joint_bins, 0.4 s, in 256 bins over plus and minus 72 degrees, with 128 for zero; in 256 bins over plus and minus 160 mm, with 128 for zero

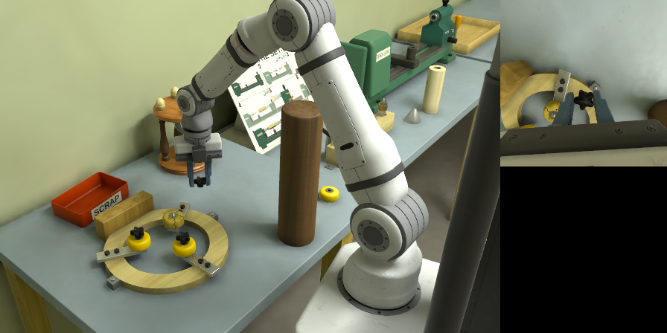R joints 13 28 107 1 45 -142, 557 -114 111, 1 1 -100, -78 -62 -1, 30. Torso joints 582. Base. Camera -84 821 837, 40 -75 -52, -88 -47 0

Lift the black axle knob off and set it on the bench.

139 136 128 128 120 134 0 128 128 128 128
